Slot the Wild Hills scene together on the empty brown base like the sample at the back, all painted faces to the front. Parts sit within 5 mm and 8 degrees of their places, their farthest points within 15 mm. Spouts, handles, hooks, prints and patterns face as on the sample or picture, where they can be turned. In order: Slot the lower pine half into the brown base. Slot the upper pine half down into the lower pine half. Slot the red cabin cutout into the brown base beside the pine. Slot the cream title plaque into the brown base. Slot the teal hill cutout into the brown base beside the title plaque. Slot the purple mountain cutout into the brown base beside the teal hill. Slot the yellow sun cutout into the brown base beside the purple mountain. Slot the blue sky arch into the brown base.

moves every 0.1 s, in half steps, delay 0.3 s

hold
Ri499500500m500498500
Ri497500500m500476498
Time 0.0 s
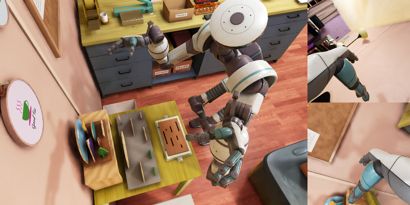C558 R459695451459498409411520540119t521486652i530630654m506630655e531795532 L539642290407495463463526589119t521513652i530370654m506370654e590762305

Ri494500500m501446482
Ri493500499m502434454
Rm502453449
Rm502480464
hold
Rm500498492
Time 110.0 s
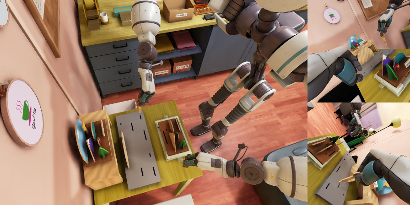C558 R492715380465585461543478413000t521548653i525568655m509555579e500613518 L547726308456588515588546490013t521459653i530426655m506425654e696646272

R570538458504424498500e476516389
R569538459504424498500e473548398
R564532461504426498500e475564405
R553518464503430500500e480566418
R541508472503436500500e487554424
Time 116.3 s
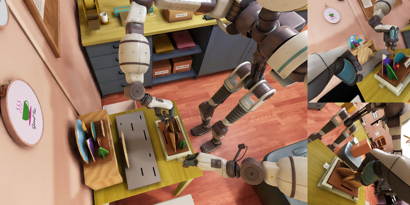C558 R523733364523587457597482515000t522549653i525568655m509556579e491627471 L547726308456589515588546491013t521459653i530426655m506425654e696646272

R500500500
hold
R499502499
hold
hold
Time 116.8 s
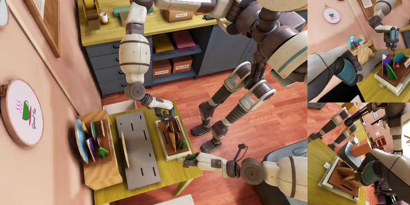C558 R523733364523587456597482515000t522549653i525568655m509556579e491626471 L547726308456589515588546491013t521459653i530426655m506425654e696646272

hold
R500500500
hold
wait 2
Rt503508498i501490497
R499502499t501503499i500496499
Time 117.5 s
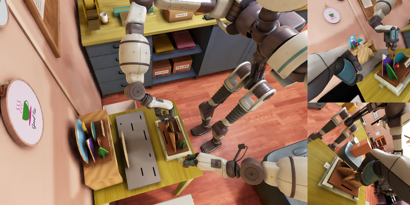C558 R523733364523587456597482515000t522549653i525568655m509556579e491626471 L547726308456589515588546491013t521459653i530426655m506425654e696646272

R499506499t500500499i500501500
Rt500499500
Ri500501500
Rt500499500
Rt501498500i500502500
Rt500493500i499507499m500500502
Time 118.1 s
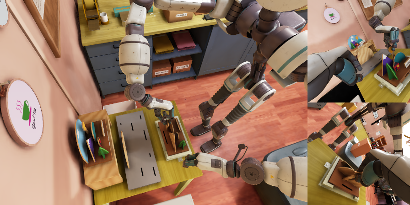C558 R523734364523587456597482515000t521547653i524570655m509556579e491627471 L547726308456589515588546491013t521459653i530426655m506425654e696646272

Rt500493500i499507499m500498505
Ri499505500m500498509
Rm500499505
Rm500500503
R501498499m500500503
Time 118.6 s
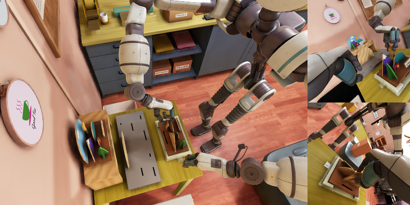C558 R523734364523587456597482515005t521540653i524577654m509554584e491627471 L547726308456588515588546491013t521459653i530426655m506425654e696646272

hold
R500496500t500500501m500500503
R499480504m500500503
R499460507500502500500
R501464499500524500500m499500503
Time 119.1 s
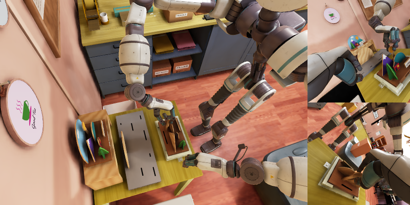C558 R523733364523587456597482515006t521539653i523577655m509554589e491626471 L547726308456588515588546491013t521459653i530426655m506425654e696646272

R505484483499550499500
R496492472497568497500
R476488467496574499500e503486554
R458482465496578499500e505480545
R454480464496578499500
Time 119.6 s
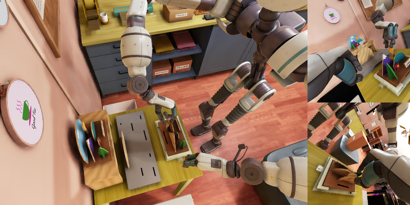C558 R522726360506587451596482480006t521539654i523577655m508554593e491622480 L547726308456588515588546491013t521459653i530426655m506425654e696646272

R453478463494578500500
R451476462494578500500
R450476460494578500500
R450476460496578502500
R451480462496580502500
